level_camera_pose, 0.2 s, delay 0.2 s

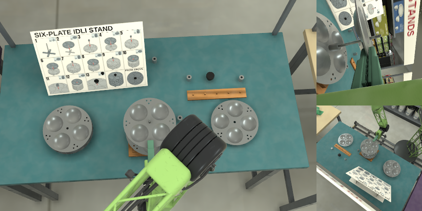R -17 1336 377, -5 0 100, 0 -100 0, 2. Base. Camera 1497, 1 93 36, 100 -1 0
R496834344495500600500400500002 B500500500

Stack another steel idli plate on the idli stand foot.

R496852344495499600500400499000
